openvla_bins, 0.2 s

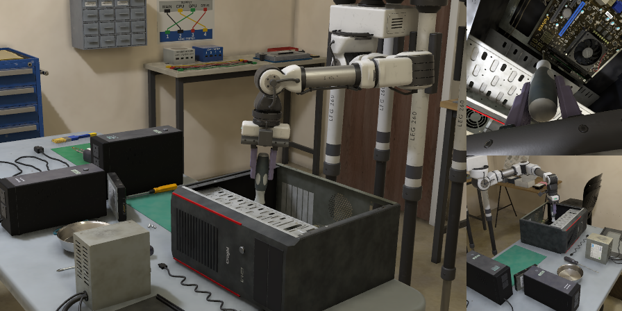R 68 43 1639, -7 97 24, 100 8 -2, 31. Base. Camera 731, 1 -96 -28

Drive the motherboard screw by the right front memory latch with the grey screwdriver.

126 128 128 122 214 149 50 128 128 128
